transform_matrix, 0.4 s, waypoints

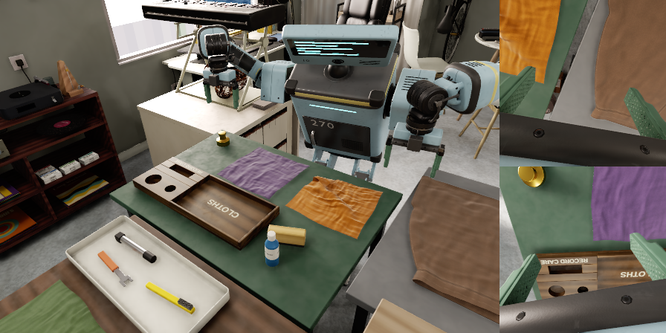R 323 -376 265, 0 0 -100, 0 100 0, 110. L 401 296 207, 0 0 -100, 0 100 0, 110. Base. Camera 1284 316 755, -71 -44 -55, -49 87 -6
right matrix: -1.000 0.000 -0.001 0.323 0.000 1.000 0.000 -0.376 0.001 0.000 -1.000 0.265; gripper: 0.110
left matrix: -1.000 -0.001 0.001 0.401 -0.001 1.000 -0.001 0.296 -0.001 -0.001 -1.000 0.207; gripper: 0.110
base: 0.000 0.000 0.000

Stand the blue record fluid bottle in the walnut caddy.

right matrix: -1.000 0.000 0.000 0.323 0.000 1.000 0.000 -0.375 0.000 0.000 -1.000 0.265
left matrix: -1.000 0.000 0.000 0.401 0.000 1.000 0.000 0.296 0.000 0.000 -1.000 0.207
base: 0.015 0.037 0.049
